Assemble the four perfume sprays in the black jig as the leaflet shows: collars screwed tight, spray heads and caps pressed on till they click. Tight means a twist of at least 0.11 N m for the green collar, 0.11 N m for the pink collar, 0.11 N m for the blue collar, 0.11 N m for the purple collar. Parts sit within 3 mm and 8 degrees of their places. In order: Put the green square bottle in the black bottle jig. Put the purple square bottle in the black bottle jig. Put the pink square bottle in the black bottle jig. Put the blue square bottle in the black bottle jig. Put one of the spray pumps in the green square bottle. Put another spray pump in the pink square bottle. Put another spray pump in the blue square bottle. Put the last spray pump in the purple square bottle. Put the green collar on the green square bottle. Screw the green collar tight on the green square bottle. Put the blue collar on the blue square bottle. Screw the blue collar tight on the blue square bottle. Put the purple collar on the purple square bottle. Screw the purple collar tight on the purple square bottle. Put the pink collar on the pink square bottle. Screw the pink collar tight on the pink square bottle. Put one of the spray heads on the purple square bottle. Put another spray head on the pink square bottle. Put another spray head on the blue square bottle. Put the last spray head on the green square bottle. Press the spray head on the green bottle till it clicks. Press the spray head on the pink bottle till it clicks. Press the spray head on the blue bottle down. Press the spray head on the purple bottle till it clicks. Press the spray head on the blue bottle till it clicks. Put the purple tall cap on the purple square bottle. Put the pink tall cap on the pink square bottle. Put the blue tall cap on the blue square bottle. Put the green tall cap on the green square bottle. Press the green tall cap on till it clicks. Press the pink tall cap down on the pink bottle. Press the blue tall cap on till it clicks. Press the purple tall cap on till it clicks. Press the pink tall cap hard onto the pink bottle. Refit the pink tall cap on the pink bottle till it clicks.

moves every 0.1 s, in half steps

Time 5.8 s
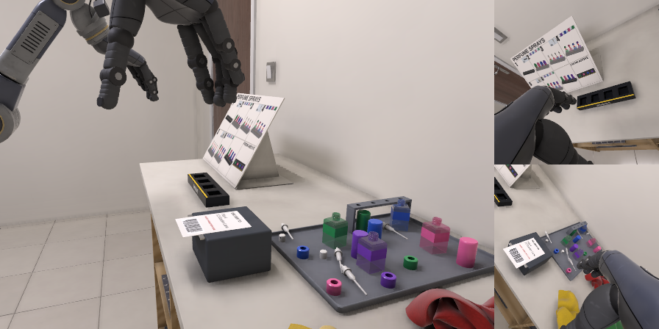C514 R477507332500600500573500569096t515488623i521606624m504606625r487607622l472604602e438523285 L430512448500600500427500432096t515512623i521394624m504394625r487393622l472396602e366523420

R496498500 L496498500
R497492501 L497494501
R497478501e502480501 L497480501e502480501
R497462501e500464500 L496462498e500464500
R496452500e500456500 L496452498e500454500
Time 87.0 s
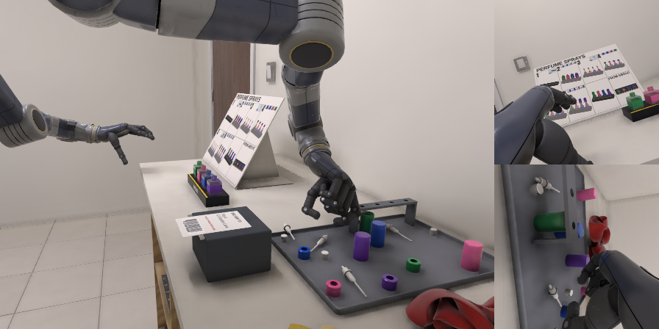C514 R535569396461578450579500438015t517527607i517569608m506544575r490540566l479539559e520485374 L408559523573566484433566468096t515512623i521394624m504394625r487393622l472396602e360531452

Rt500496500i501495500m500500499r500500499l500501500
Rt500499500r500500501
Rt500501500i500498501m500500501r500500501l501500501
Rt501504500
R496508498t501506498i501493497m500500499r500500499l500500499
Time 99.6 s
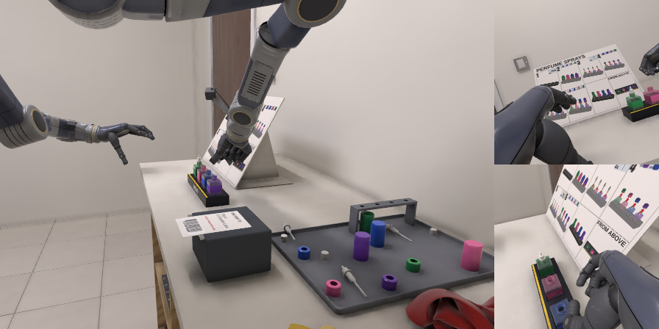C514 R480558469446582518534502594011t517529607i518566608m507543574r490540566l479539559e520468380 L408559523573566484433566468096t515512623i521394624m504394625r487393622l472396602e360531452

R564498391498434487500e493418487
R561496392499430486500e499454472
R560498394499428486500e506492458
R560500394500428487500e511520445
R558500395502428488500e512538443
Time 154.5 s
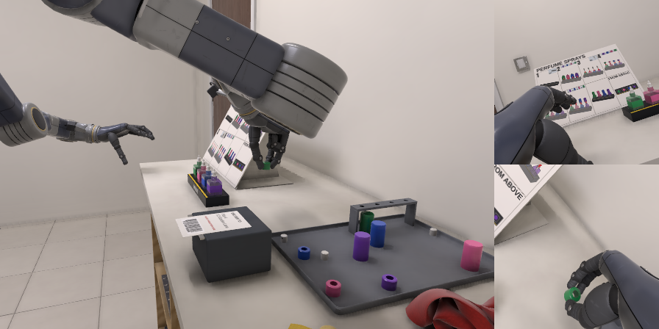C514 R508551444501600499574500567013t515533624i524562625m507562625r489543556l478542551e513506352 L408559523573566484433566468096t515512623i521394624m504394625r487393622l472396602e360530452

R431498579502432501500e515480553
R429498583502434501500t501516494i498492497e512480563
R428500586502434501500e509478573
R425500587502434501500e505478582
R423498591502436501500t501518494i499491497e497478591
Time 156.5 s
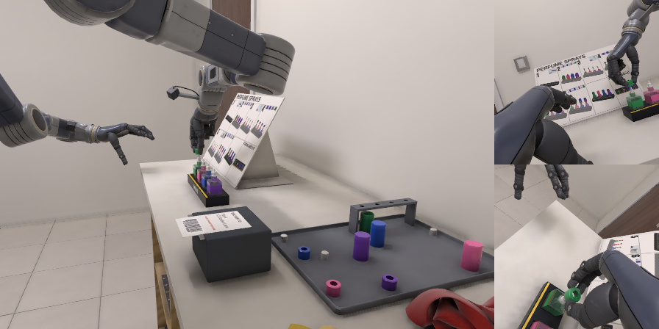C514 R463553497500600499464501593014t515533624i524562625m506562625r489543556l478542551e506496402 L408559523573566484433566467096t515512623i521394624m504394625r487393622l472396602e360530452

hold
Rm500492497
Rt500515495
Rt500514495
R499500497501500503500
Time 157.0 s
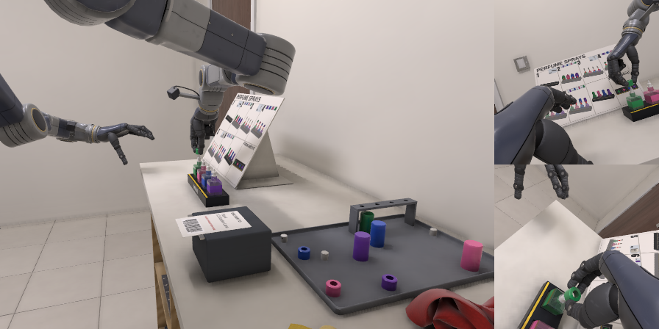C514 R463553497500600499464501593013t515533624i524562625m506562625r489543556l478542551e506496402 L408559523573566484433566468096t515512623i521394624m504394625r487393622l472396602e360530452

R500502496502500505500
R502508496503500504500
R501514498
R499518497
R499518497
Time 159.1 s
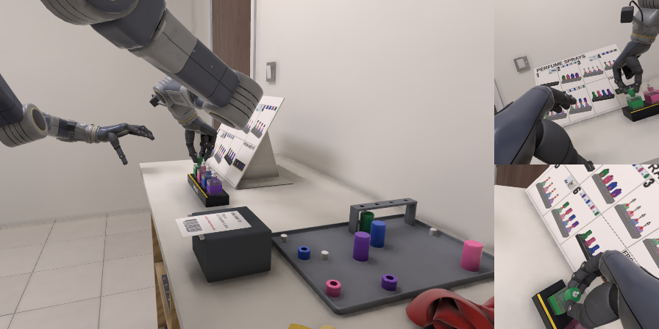C514 R462560497498600503569499572013t515533624i523562625m506562625r489543556l478542551e489512410 L408559523573566484433566468096t515512623i521394624m504394625r487393622l472396602e360530452

R498502499498600499500e414484572
R496502498498600499500e412470573
R498500499498598499500
R498500499500586500500t502518494m500491497
R498500499500568500500
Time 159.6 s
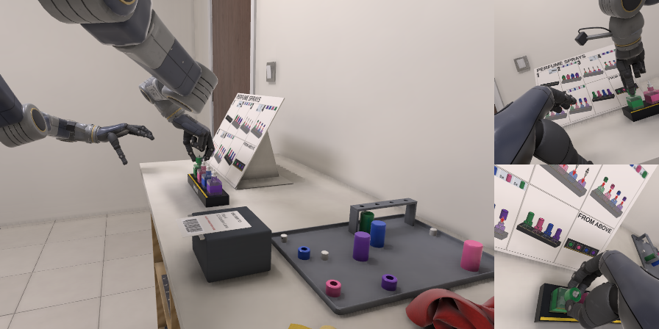C514 R462560498502600503600499491013t515533624i523562625m506562625r489543556l478542551e466505427 L407559524573566484433566467096t515512623i521394624m504394625r487393622l472396602e360530452

R499500497500546500500
R500500496500520500500t501515495i499493497m500493497
Rt501511497i500495498m501495498
Ri499494498
R501500498
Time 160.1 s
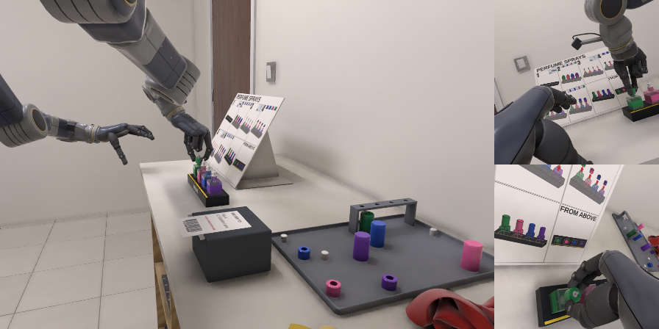C514 R462560498502600502596498471014t515533624i523562625m507562625r489543556l478542551e459502430 L408559523573566484433566468096t515512623i521394624m504394625r487393622l472396602e360531452

Rt501512496
Rt501514495i499493498m499493497
Rt500508498i500496499m500496499
Rt500501500i500499500m500499500
Rt500498500i500501500m501501500
Rt500497500i499503500m500503500
Rt500496500i500504500m500504500
Rt500496500i500504500m500504500
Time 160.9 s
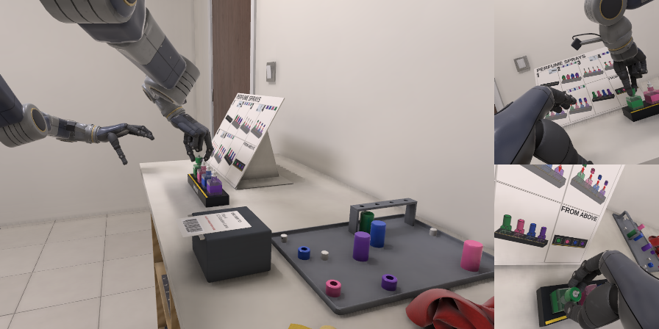C514 R461560498502600502596498471021t515530624i523565625m507565625r489543556l478542551e458502430 L408559523573566484433566467096t515512623i521394624m504394625r487393622l472396602e360531452

Ri500502500
Rt500498500r500499501l500499501
R503498495500492500500t500498500r500499502l500500503
R502498496500472500500r500498506l500499504
R502500496499446502500i500501500r500499504l501498506e561524474
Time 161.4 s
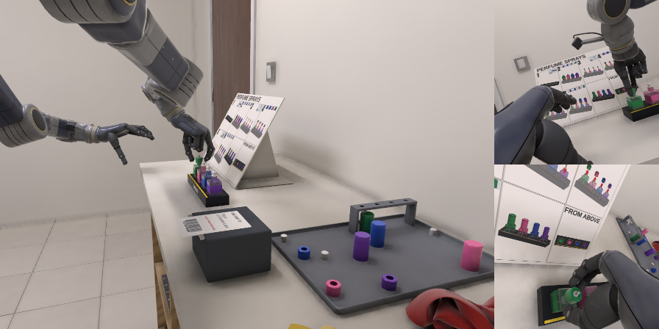C514 R461560498502600502598498480027t514526624i523567625m507568625r490541559l478542554e462504429 L407559524573566484433566467096t515512623i521394624m504394625r487393622l472396602e360531452

R503498495499422502500
R502498492497406501500r501498503l501500502
R501498494497400501500r501498503l500500502e589518443
R500498496498400499500r500499503
R499498497500398500500l501499502e579504440
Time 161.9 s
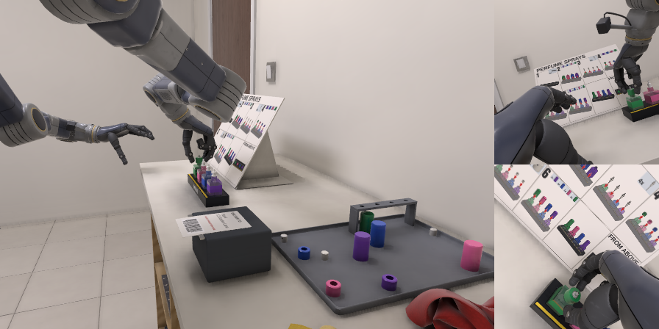C514 R462560497501600501579499561027t514526624i523568625m507568625r490539564l478540559e485510415 L408559523573566484433566468096t515512623i521394624m504394625r487393622l472396602e360530452

R499500497499398502500r500501501
R502498496498398499500r500501501e563488445
R502496496500402500500r500501501
R501496498502412501500
R501498498499418502500
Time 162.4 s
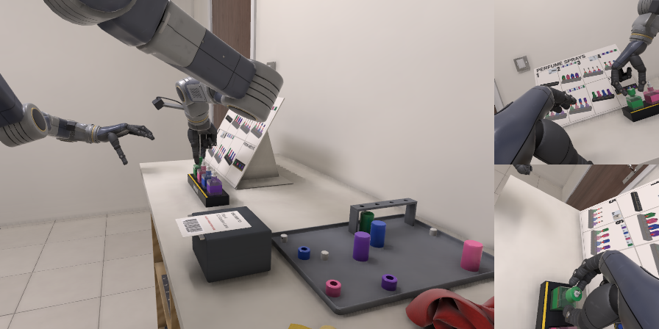C514 R462560497501600500500500600027t514526624i523568625m507568625r490540566l479539560e501507401 L408559523573566484433566468096t515512623i521394624m504394625r487393622l472396602e360530452

R503498499499422502500e518470500
R504498502501426503500
R504496502502428501500
R502496501500426500500
R502498501500422500500
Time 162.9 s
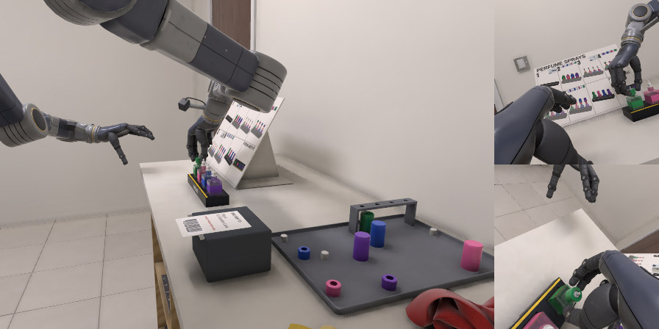C514 R463560497501600500435501576027t514526624i523568625m507568625r490540566l479539560e501504404 L408559523573566484433566468096t515512623i521394624m504394625r487393622l472396602e360530452

R500498500500426500500
R499498497500436500500e459478556
R499498497500452500500t501504500i500496500m500495500
R499498497502476501500
Ri500496500m500495500
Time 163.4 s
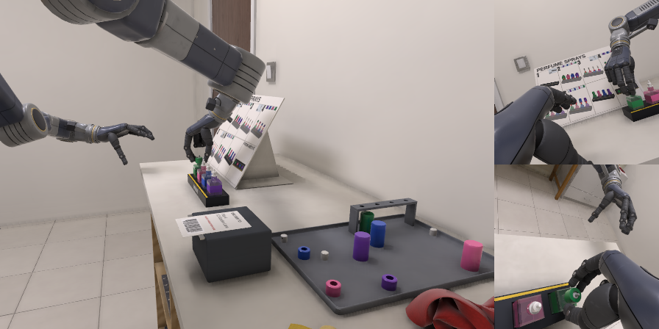C514 R462560497500600500406500535021t515528624i523565625m507564625r490540566l479539560e492500415 L408559524573566484433566467096t515512623i521394624m504394625r487393622l472396602e360530452

R502498496t500503500i500496500m500496500
Rt500503500i500496500
Rt500501500i500499500
Rt501513496i499495498m499492497r500500498l500500498
Rt502523491i499490496m499488494r500500497l500500497
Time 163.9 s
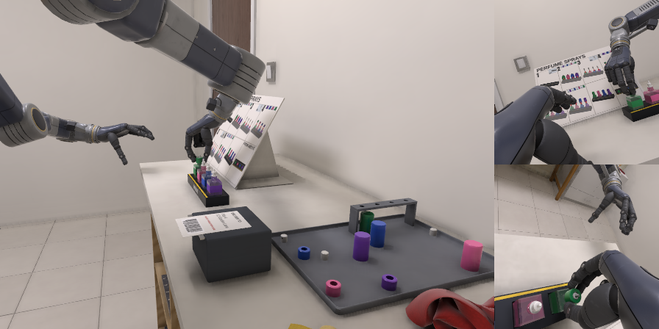C514 R463560497500600500406500535016t515530624i523561625m507562626r490540565l479539559e492500415 L408559523573566484433566467096t515512623i521394624m504394625r487393622l472396602e360530452

Rr500500497
Rt502521493i499490497m499488495r500500497l501500497
R499498497500508500500t501519493i498491497r500500497
R499498497500528500500r500500497l501501498
R500498496500550500500t501517494i499492497m500490495r500500497l500500498
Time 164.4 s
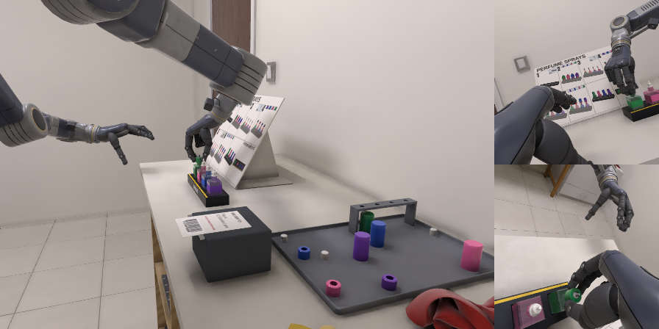C514 R462560497500600500410500544013t516532623i523560625m506561625r490540560l479540555e494501412 L408559524573566484433566467096t515512623i521394624m504394625r487393622l472396602e360530452

R500500496500568500500t501515495i499493498m500491496l500500498e541510452
R500498496500576500500t501514496i499494498r500501498l500500498
R497500494500580500500l500501498e524510463
R496500495500580500500t501516495i499493498r499501499e500536470
R495500497500580500500t501519493i499492497m500489495r499501499l500501499e475560478
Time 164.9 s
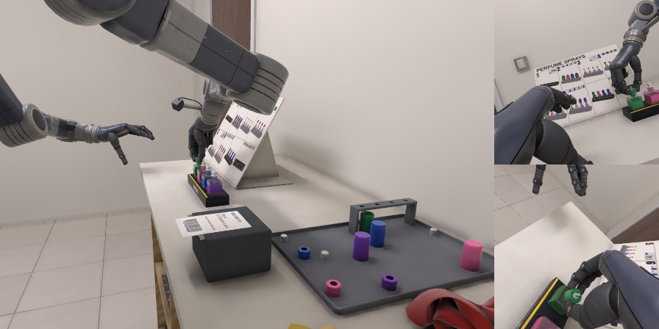C514 R462560497501600500459500591014t515532624i523560625m506561625r490541558l479540552e502506401 L408559523573566484433566468096t515512623i521394624m504394625r487393622l472396602e360530452

R498500499500584500500t501518494m500490496l500501499e455572490
R498500499500590500500r500501499
R498500499500596500500i498493498r500501499l500501499
R498500499500602500500
R498500499500608500500
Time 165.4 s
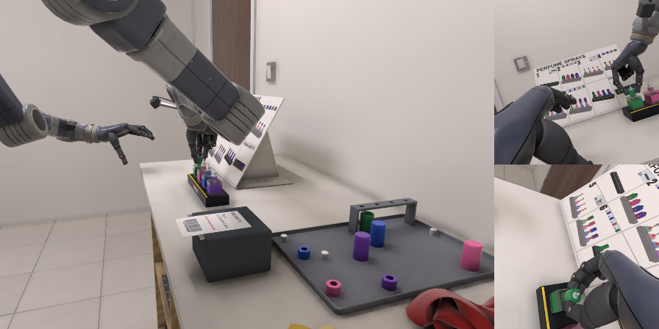C514 R462560497499600501541500591014t515532624i523560625m506561625r490542556l478542551e490518403 L408559523573566484433566468096t515512623i521394624m504394625r487393622l472396602e360531452

R498500499498610499500e428486573
R499500497498610499500
R501500498498610499500t501516495r500501500
R499500497498596499500
R497500496496576498500
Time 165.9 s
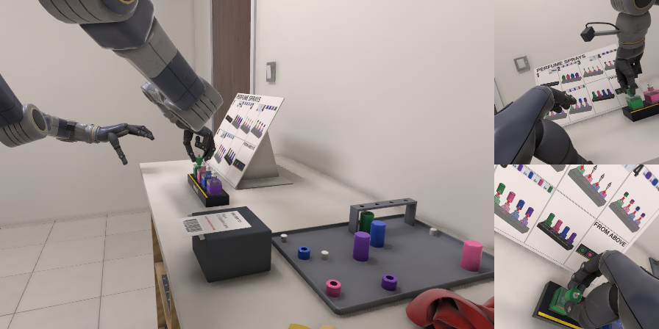C514 R462560498500600502599500516014t515532624i523560625m506561625r490543556l478542551e469513421 L408559523573566484433566468096t515512623i521394624m504394625r487393622l472396602e360530452

R498500495497548501500
R499500493499520502500i499494498m500491496
R501500494500506500500t501516495
hold
Rt501515495m499491496
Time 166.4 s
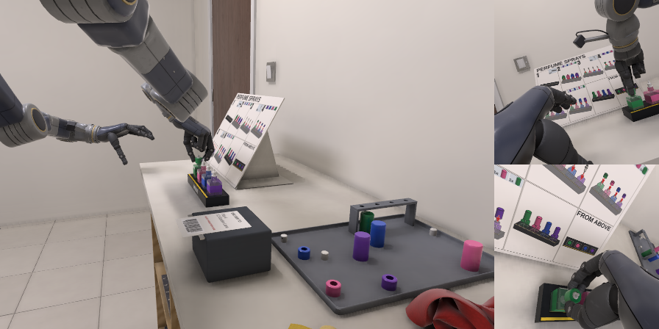C514 R462560498500600501600500494014t515532624i523560625m507561625r490543556l478542551e463510425 L408559523573566484433566468096t515512623i521394624m504394625r487393622l472396602e360530452

Rt501508498i500497499m499495498
Rt500501500i500499500m500499500
Rt500498500i500501500m501501500
Rt500497500i500503500m501503500
Rt500497500i500504500m500504500
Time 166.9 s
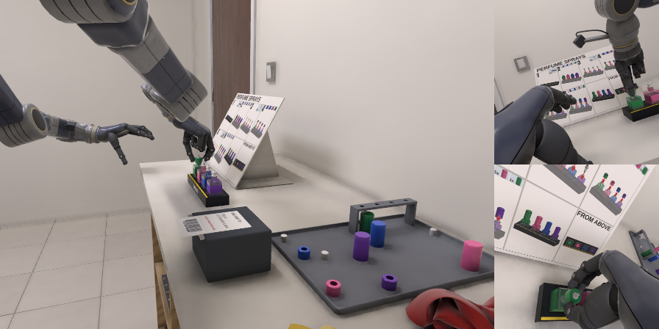C514 R462560498500600501600500494019t515529624i523563625m507564626r490543556l478542551e463510425 L408559523573566484433566467096t515512623i521394624m504394625r487393622l472396602e360530452

Rt500496500i500505500m500506500r500499502l500499501
Ri500504500r500498504l501497503
Rr500499503l500499504
Rr500499506l500499503
Ri500501500l501499505
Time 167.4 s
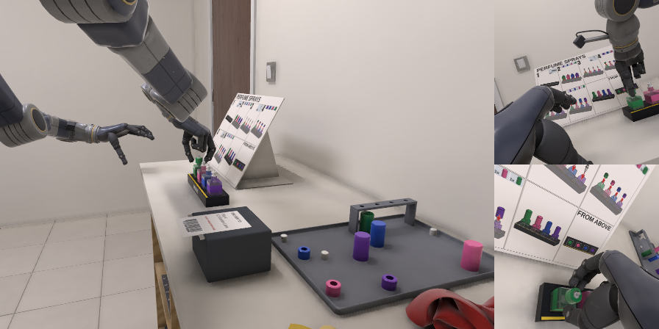C514 R462560498500600501600500494028t515525624i523567625m507569626r490541562l478540555e463510425 L407559523573566484433566468096t515512623i521394624m504394625r487393622l472396602e360530452

R501498498500488500500r500499505e513498498
R501498498500466500500m499500499r500500502l501500504
R503498495500438500500r500500502
R501498494500412500500m499500500
R501498494500398500500e582530435
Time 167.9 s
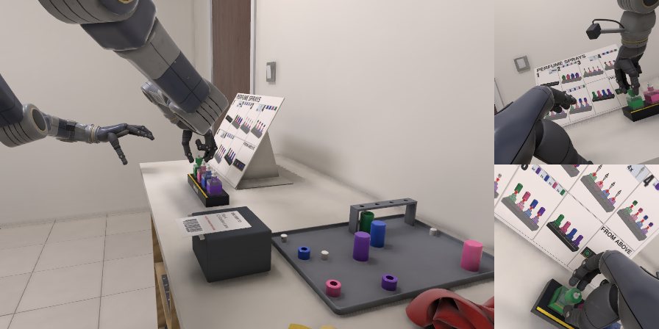C514 R462560498500600500589500546028t515525624i523568625m506569625r490540566l479539560e474515417 L408559523573566484433566467096t515512623i521394624m504394625r487393622l472396602e360530452

R500498496500394500500
R500498496500392500500e574512433
R500498496499392502500
R502498496499398502500
R503498499502406501500e544482469
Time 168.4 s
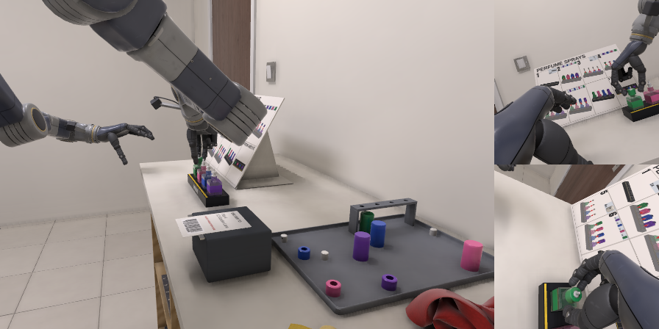C514 R462560497501600499511501599028t515525624i523568625m506569625r490540566l479539560e492518401 L408559523573566484433566467096t515512623i521394624m504394625r487393622l472396602e360530452

R503498499502412501500
R504498497499416502500
R503500499499416502500e514470516
R504498500501416503500
R504496502499416502500
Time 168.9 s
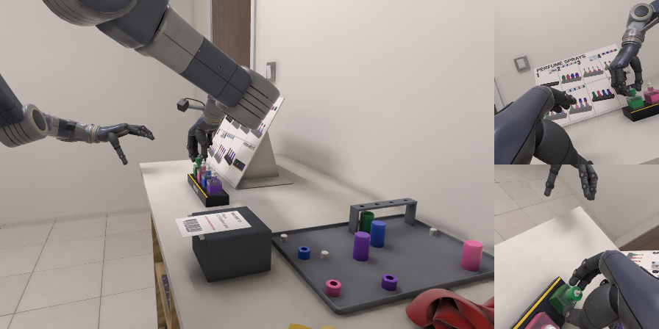C514 R463561497501600500436501577028t515525624i523568625m506569625r490540566l479539560e498511402 L408559523573566484433566468096t515512623i521394624m504394625r487393622l472396602e360531452

R502496501500416500500
R498498499502426501500
R498498499502440501500t500502500i500498500m500497500e466464557
R499496497500464500500t500504500i500496500m500495500
Rm500495500
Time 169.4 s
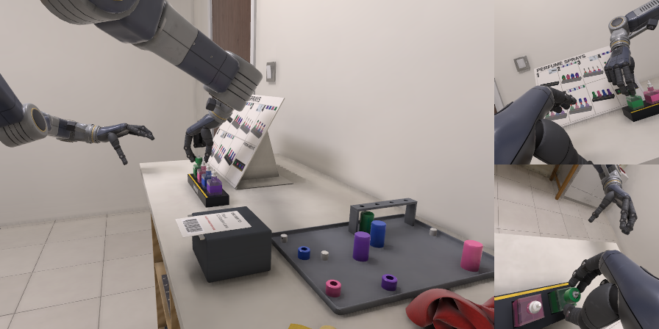C514 R463560497500600500406500535022t515528624i523565625m506565625r490540566l479539560e491503414 L408559524573566484433566468096t515512623i521394624m504394625r487393622l472396602e360530452

Rt500504500i500496500m500495500
Rt500503500i500496500
Rt500503500
Rt501504499m500497499
Rt502520493i499492497m500490495r500500498l500500498
